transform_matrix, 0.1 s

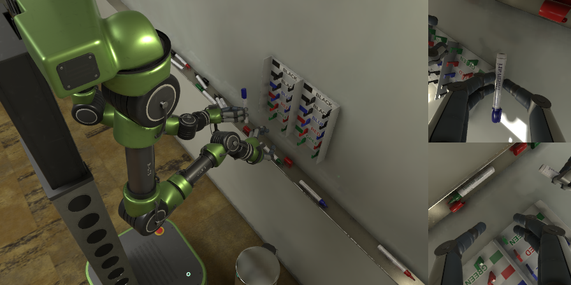R 541 -142 125, 88 30 -38, -2 81 59, 46, tips 0 -32 146, 12 31 146, -12 31 147. L 556 21 134, 90 -44 2, 42 83 -37, 9, tips 0 13 145, 12 -14 145, -12 -14 145. Base. Camera -129 -796 1153, 37 55 -75, 82 -57 -2
right matrix: -0.481 -0.024 0.877 0.541 0.508 0.807 0.300 -0.142 -0.715 0.590 -0.376 0.125; gripper: 0.046; thumb: 0.000 -0.032 0.146; index: 0.012 0.031 0.146; middle: -0.012 0.031 0.147
left matrix: -0.143 0.416 0.898 0.556 -0.345 0.829 -0.439 0.021 -0.927 -0.373 0.025 0.134; gripper: 0.009; thumb: 0.000 0.013 0.145; index: 0.012 -0.014 0.145; middle: -0.012 -0.014 0.145
base: 0.000 0.000 0.000

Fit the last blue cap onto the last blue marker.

right matrix: -0.461 0.335 0.822 0.543 0.763 0.622 0.176 -0.213 -0.452 0.708 -0.542 0.100
left matrix: -0.187 0.253 0.949 0.547 -0.676 0.668 -0.311 -0.026 -0.713 -0.700 0.046 0.182; gripper: 0.000; thumb: 0.000 -0.002 0.138; index: 0.012 -0.001 0.140; middle: -0.012 -0.001 0.140
